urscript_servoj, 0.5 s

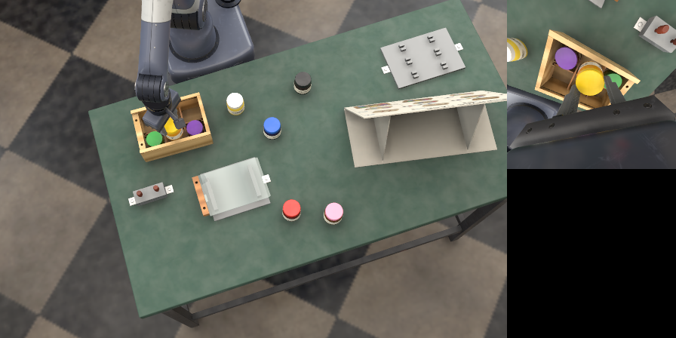R joints 25 15 103 0 62 112, 373 -146 127, 0 0 -100, 68 -74 0, 48. Torso joints 480. Base. Camera 1105 -55 1652, -32 6 -94, 31 95 -5
servoj([0.4388, 0.2586, 1.8027, 0.0025, 1.0839, 1.9581])
rq_move(144)
set_torso([0.480])
set_base([0.000, 0.000, 0.0000])

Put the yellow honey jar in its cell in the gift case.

servoj([0.4396, 0.3640, 1.8803, 0.0034, 0.9005, 1.9565])
rq_move(170)
